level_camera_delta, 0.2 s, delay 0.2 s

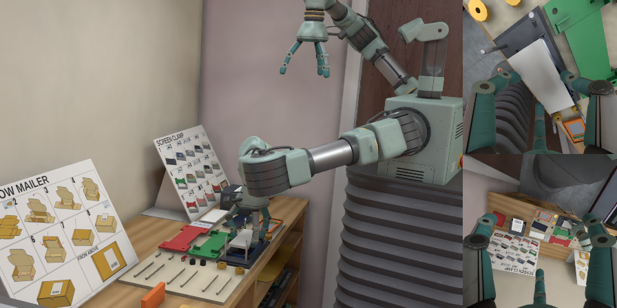R 243 65 1636, 0 100 0, -53 0 -85, 142, tips 0 -82 147, 71 41 147, -71 41 147. L 81 518 1394, 0 100 -1, -94 0 33, 71, tips 0 45 146, 36 -22 147, -37 -21 147. Base. Camera 577, 1 20 98, 100 -6 0

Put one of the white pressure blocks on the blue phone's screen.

R501500501 L500507500500500500485t500494499i499504500m501504500 B500500500
